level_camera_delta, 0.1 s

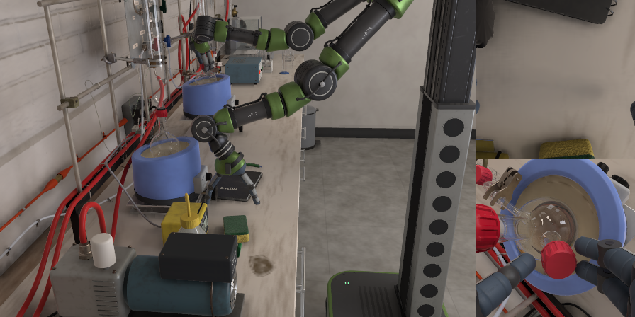R -151 372 1907, 6 86 51, 54 40 -74, 33, tips 0 -26 146, 12 25 147, -12 24 147. L -40 646 1234, 0 100 0, 99 0 -14, 126, tips 0 75 145, 12 -74 147, -12 -74 147. Camera 690, -1 38 92, 100 3 0

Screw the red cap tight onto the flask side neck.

R500500500499499499501t500500500i500500500m500500500 L500500500500500500500
